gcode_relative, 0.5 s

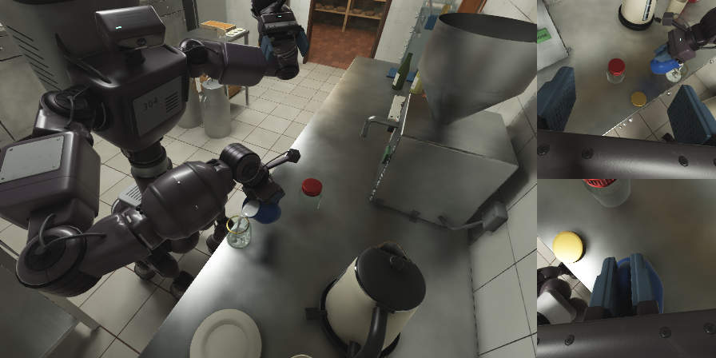R 631 -90 144, 32 46 -83, 82 -57 0, 13. L 529 168 411, 67 -55 -49, -65 -76 -3, 94. Camera 802 -522 646, -29 65 -70, 90 44 4

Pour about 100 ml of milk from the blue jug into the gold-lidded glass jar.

T1 G91 G1 X-3.1 Y-3.7 Z7.5 A4.8 B-3.8 C-0.2 S0.0
T2 G91 G1 X0.0 Y0.1 Z0.0
